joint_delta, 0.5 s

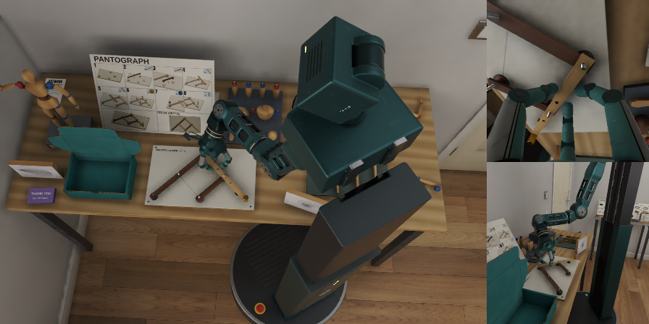R joints -9 11 73 44 -95 90, 380 134 836, -17 4 -98, 20 -98 -7, 30, tips 0 -27 153, 18 11 151, -19 11 151. Torso joints 812. Base. Camera -245 355 2328, 36 -19 -92, -48 -88 0

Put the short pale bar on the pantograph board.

R556406695526459533503t500501500i503502502m498501501 B500500500
